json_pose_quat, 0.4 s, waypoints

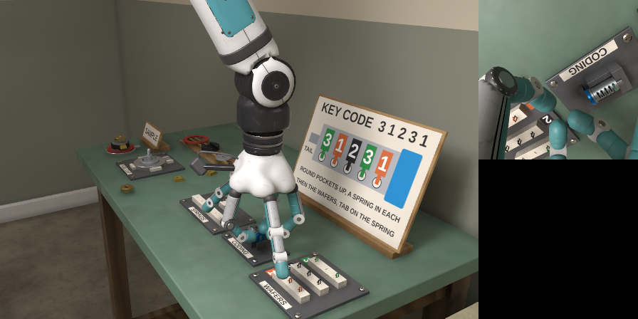R 591 -162 46, -1 0 -100, 99 -12 -1, 18, tips 0 -17 133, 113 -37 129, 10 14 133, -10 14 133, -113 -37 129. Base. Camera 173 -657 426, 57 74 -36, 80 -61 0
{"arm": {"position": [0.591, -0.162, 0.046], "rotation": [0.005, -0.749, -0.663, 0.004], "gripper": 0.018, "thumb": [0.000, -0.017, 0.133], "index": [0.113, -0.037, 0.129], "middle": [0.010, 0.014, 0.133], "ring": [-0.010, 0.014, 0.133], "little": [-0.113, -0.037, 0.129]}, "base": [0.000, 0.000, 0.000]}

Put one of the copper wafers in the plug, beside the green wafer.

{"arm": {"position": [0.573, -0.222, 0.034], "rotation": [0.027, -0.748, -0.662, 0.027]}}
